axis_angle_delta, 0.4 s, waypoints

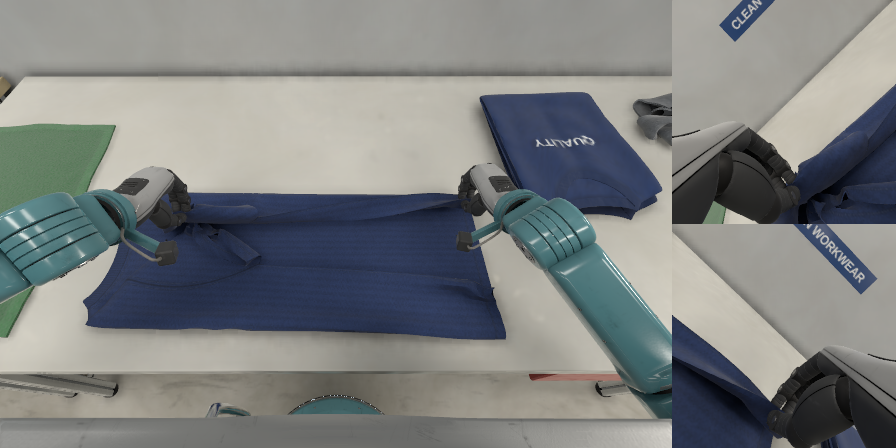R 507 -243 849, 33 0 -94, 94 -1 33, 2, tips 16 41 122, 20 57 124, 4 58 124. L 440 253 903, 22 0 -98, -98 0 -22, 1, tips 16 -42 122, 20 -57 124, 4 -57 124. Base. Head 0 57. Camera 144 0 1332, 54 0 -84, 0 -100 0

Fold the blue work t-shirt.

right position: -0.7 0.0 -0.8; rotation: -0.01 -1.00 0.00 2.7; gripper: 0.1; thumb: 0.0 0.3 -0.1; index: 0.0 -0.3 -0.1; middle: 0.0 -0.1 0.0
left position: -1.9 0.1 -2.6; rotation: 0.77 0.53 -0.35 0.1; gripper: 0.0; thumb: 0.0 -0.2 -0.1; index: 0.0 0.2 -0.1; middle: 0.0 0.0 0.0
base: 0.0 0.1 0.0
head: 0.0 -0.2
